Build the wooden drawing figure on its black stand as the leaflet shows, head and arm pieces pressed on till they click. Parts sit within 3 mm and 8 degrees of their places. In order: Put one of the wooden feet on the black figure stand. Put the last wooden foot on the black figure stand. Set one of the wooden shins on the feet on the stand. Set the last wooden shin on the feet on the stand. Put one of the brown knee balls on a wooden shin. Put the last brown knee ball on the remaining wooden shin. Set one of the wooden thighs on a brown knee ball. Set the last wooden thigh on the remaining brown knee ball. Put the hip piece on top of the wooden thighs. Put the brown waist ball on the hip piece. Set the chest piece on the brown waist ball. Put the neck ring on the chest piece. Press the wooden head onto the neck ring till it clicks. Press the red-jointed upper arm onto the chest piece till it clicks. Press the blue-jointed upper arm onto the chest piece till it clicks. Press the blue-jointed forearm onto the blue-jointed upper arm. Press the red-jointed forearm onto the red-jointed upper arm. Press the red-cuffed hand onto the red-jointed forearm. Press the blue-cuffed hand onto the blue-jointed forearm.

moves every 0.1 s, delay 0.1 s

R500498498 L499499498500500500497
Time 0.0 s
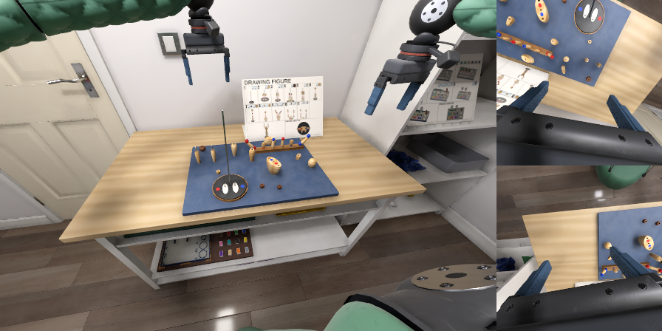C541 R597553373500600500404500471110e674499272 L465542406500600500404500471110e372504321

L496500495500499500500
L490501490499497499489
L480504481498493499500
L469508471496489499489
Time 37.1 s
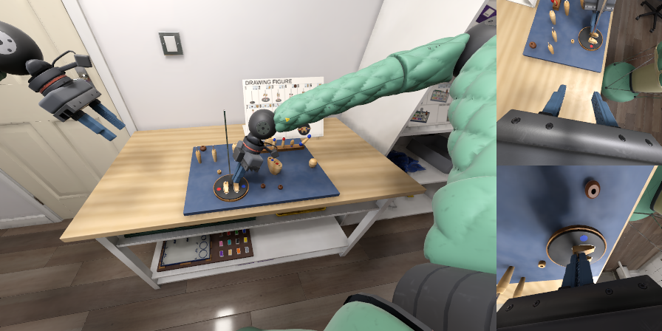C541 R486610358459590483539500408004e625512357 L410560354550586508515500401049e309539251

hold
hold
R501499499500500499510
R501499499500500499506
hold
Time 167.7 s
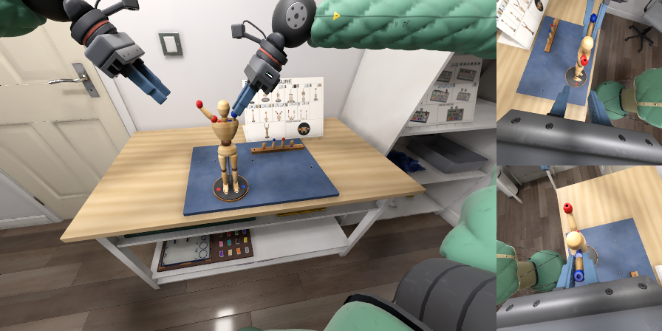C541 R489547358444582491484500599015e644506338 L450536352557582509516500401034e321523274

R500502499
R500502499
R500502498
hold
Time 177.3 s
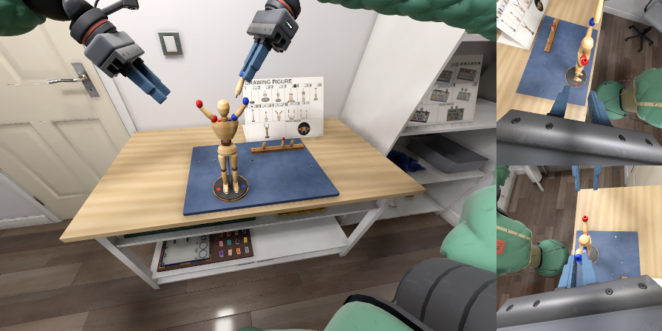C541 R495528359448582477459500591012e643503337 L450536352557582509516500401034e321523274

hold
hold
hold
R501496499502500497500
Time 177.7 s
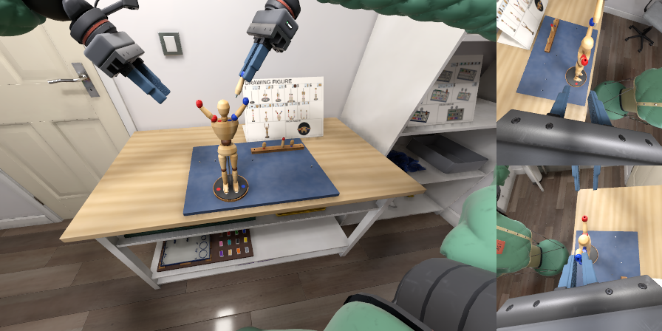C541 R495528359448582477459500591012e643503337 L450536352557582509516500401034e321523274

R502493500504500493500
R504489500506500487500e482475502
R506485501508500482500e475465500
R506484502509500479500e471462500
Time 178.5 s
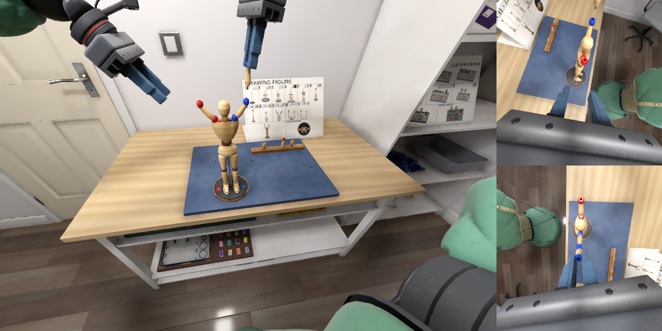C541 R498523361483598493459500591012e630484336 L450536352557582509516500401034e322523275

R498508497
R499503498
hold
hold
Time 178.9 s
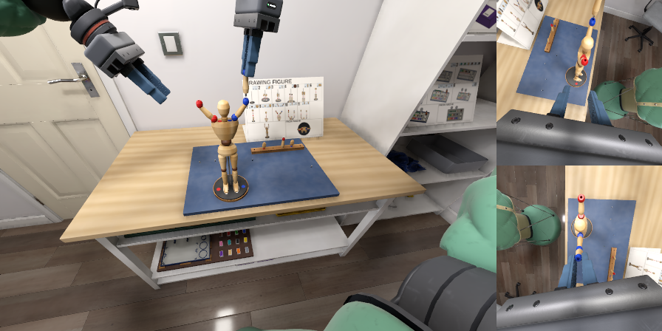C541 R497526360485599493459500591012e628484337 L450536352557582509516500401034e321523274

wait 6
R501499499
hold
hold
hold
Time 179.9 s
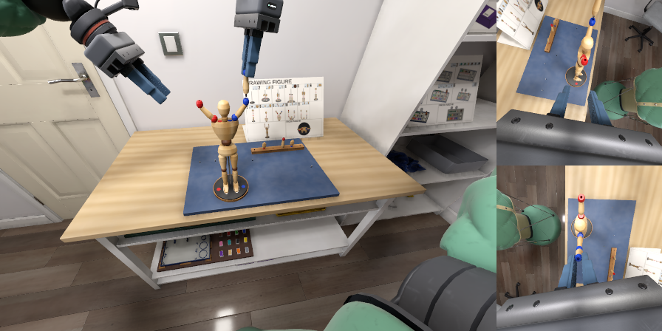C541 R497526360484599493459500591012e628484337 L450536352557582509516500401034e321523274

hold
R500500498
R500501498
R501502499
R501502499
R500502499
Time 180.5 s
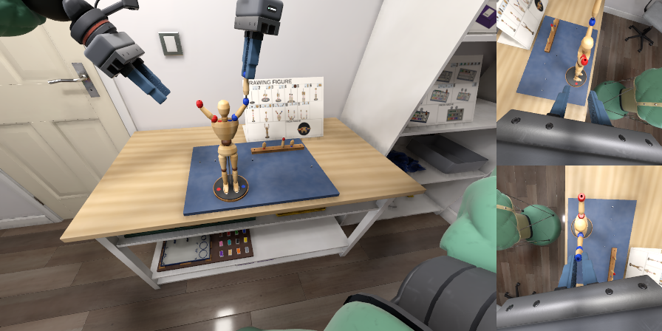C541 R497527360484599493459500591012e629484337 L450536352557582509516500401034e321523274

R500502499500500499500
R500503499
hold
hold
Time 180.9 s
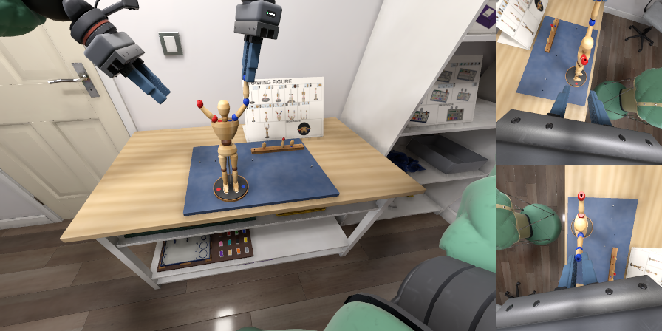C541 R497529360485599493459500591012e628485338 L450536352557582509516500401034e321523274

hold
R501502498500500501500
R501505498e500503502
R500506498500500501500
R500508499
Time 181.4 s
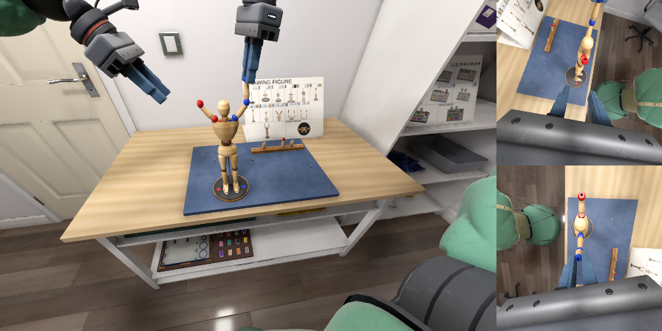C541 R497529360484599493459500591012e629485338 L450536352557582509516500401034e321523274

hold
hold
R499502499
R500499499
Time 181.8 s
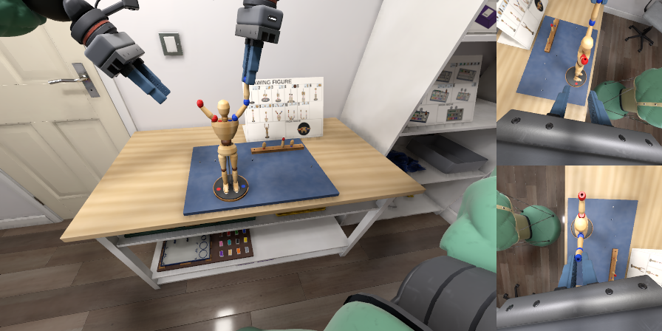C541 R497530360483598493459500591012e629486338 L450536352557582509516500401034e321523275

R500499499
hold
hold
R500498499
R500498499500500500511
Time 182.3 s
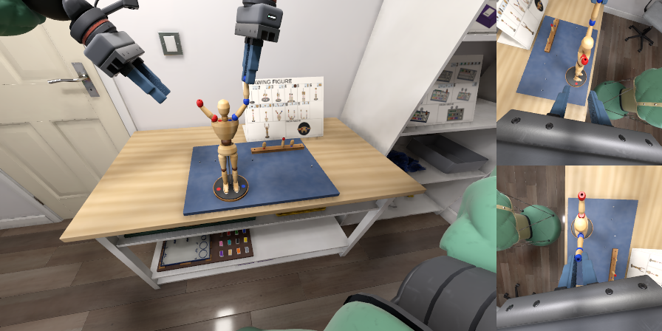C541 R497530360484598493459500591012e629485338 L450536352557582509516500401034e321523274

hold
hold
hold
hold
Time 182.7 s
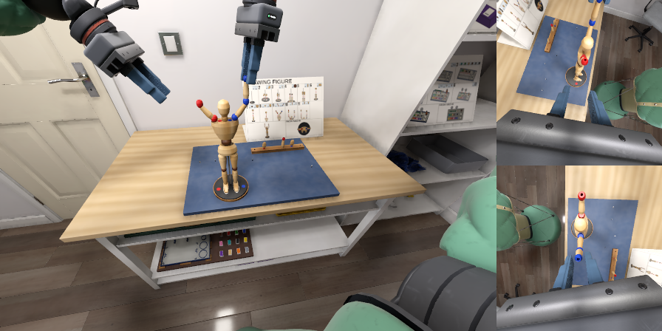C541 R497530360484598493459500591023e629485338 L450536352557582509516500401034e321523274

hold
R503493500 L503502504
R506485501 L507505511500500500497
R513475503e504498496 L515511522
R521468505500500500507e509499492 L521518532
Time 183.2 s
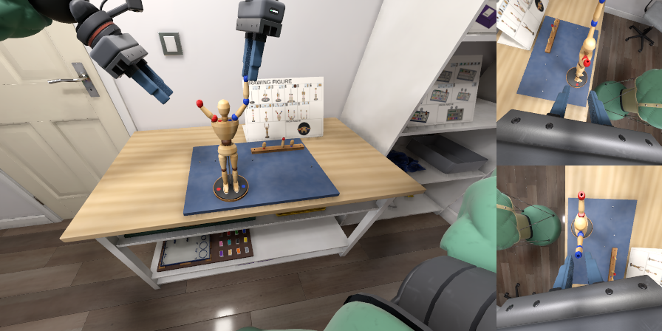C541 R498527360484598493459500591023e630485337 L451537355557582509516500401032e323523277

R533471507e517506489 L526522539
R541479507500500500511e523514489 L530524543501500500496
R539486505e522516491 L534526542
R531490503e516512493 L537526539
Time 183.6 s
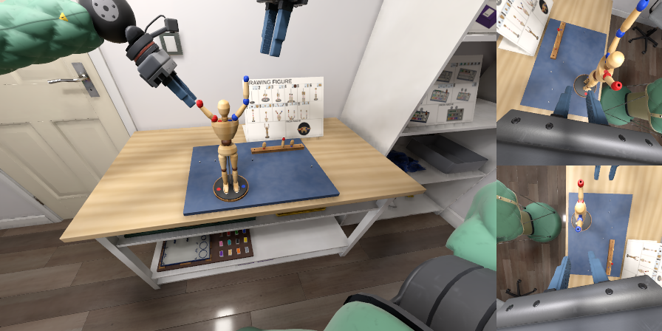C541 R511516363484598493459500591034e638488331 L462547371557582509516500401027e332525292

R520494502 L539526534
R511495500 L542527532
R504497499 L544526529e539509540
L546526526e541508538
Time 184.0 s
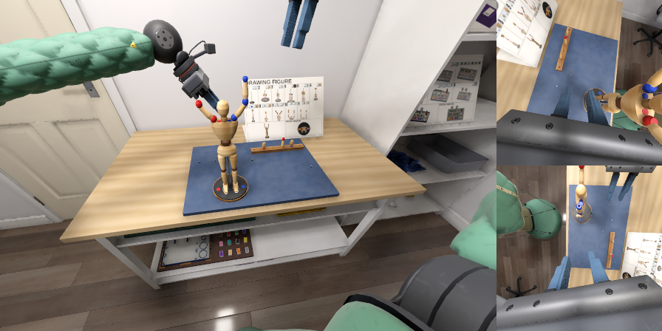C541 R521513365483598493459500591034e644492327 L479559387557582509515500401027e345528310

L547525525e543511537
L547526525e544513535
L548526526501500500500
L546525525
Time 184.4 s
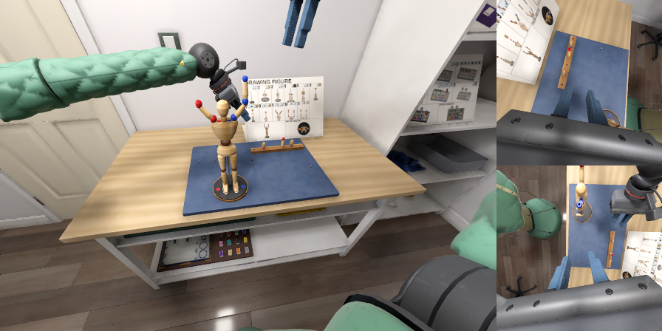C541 R521513365484598493459500591034e644492327 L500571399557582509515500401027e363531325

L547526525
L547526524
L543526522
L538525519
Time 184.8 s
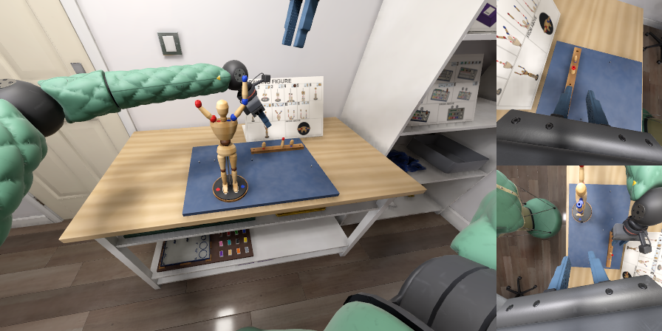C541 R521513364484598493459500591034e644492327 L520583410557582508515500401027e383537337

L529525513e535517515
L520523506
L511516502
L505510500
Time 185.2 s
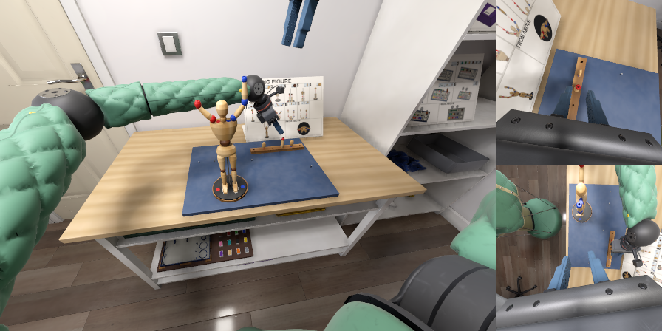C541 R521513364484598493459500591034e643492327 L533595416557582509515500401027e396543342

L501503500
L500500499
hold
hold
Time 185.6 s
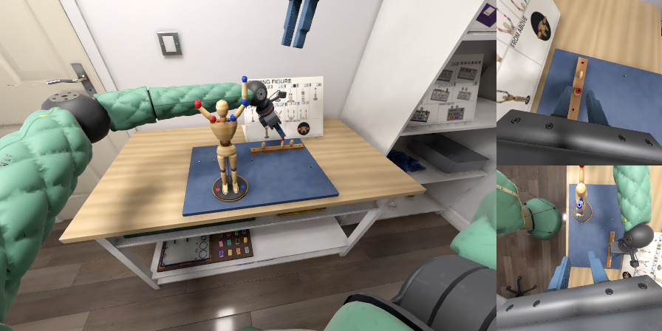C541 R521513364484598493459500591034e644492327 L535598417557582509515500401027e398545343

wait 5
R498498498
hold
hold
hold
